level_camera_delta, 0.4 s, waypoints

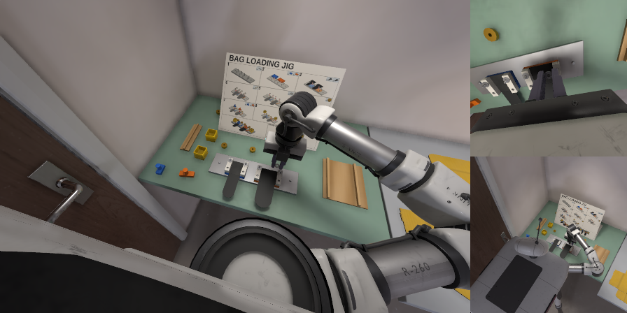R 141 479 320, -1 100 -1, 96 1 -29, 15. Base. Camera 1375, 0 81 59, 100 0 0

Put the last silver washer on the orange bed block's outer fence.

R514508489500500500485 B500500500
